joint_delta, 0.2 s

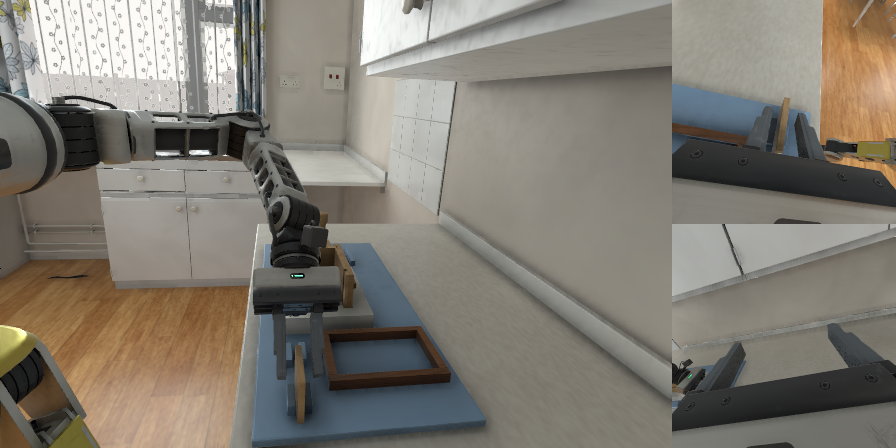R joints 1 52 64 121 -84 76 -10, 364 -437 376, 94 33 -7, 33 -94 -3, 110. L joints 91 45 -110 108 -69 24 -33, 449 30 68, 17 -75 -64, -97 -22 0, 31. Torso joints 428. Base. Camera 505 -344 370, -5 95 -31, 100 7 5

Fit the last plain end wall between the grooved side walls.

L500498501498501500500469 B500500500
